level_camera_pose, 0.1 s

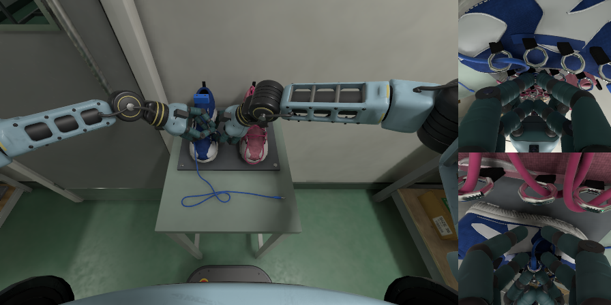R -24 464 394, -48 82 32, 2 37 -93, 14, tips 19 -15 131, 19 15 131, -19 16 131, -19 -15 131. L -64 433 382, 74 62 25, 0 -36 93, 0, tips 19 9 131, 19 -7 132, -19 -8 131, -19 5 131. Base. Head 0 55. Camera 1370, 0 83 56, 100 0 0
R494616349452582532502537407014t500500500i500500500m500500500r500500500 L484608345574562525500464593000t500500500i500500500m500500500r500500500 B500500500 E500500

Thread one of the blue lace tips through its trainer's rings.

R496615348452582532502537407014 L482607345t500496498i500507497m500505498r500494497
